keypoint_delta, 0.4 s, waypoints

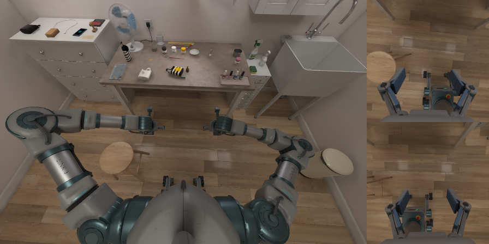R 180 689 345, -2 93 37, 100 1 1, 84. L -176 690 349, 1 93 37, 100 -1 0, 96. Base. Head 0 60. Camera 1555, 0 87 49, 100 0 0

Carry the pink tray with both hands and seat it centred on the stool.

R500500500 L500500500 B586412497
